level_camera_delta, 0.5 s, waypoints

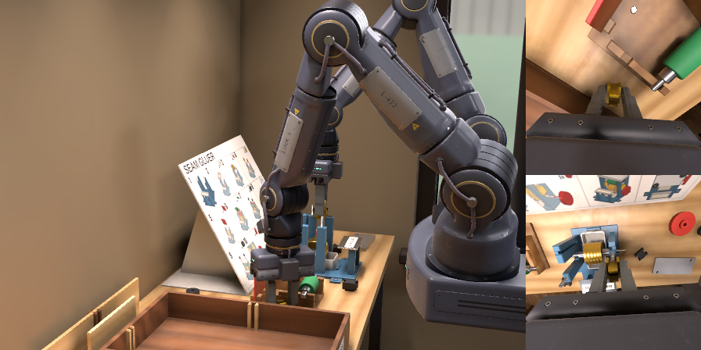R 140 422 1594, -1 100 0, 26 0 96, 20. L 43 530 1246, 0 100 0, 95 0 30, 28. Base. Camera 552, 0 21 98, 100 -2 0

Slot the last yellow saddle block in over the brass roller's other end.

R500548500500500500480 L500500500500500500472 B500500500
